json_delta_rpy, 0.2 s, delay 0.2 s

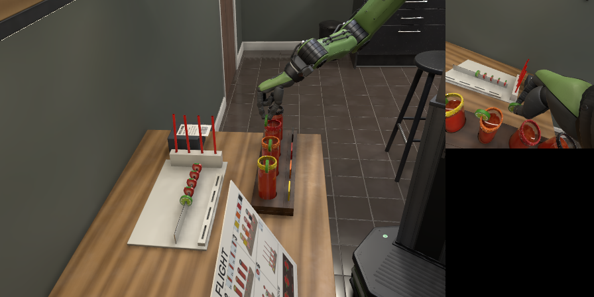R 491 -428 1050, 25 3 -97, 45 -89 9, 0, tips 15 39 125, 16 56 126, 6 44 66, -10 41 58. Base. Camera 1352 234 1644, -59 -59 -55, -68 73 -6

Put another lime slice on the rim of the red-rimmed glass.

{"base": {"forward": -13.4, "left": 0.0, "turn_left": -0.2}}
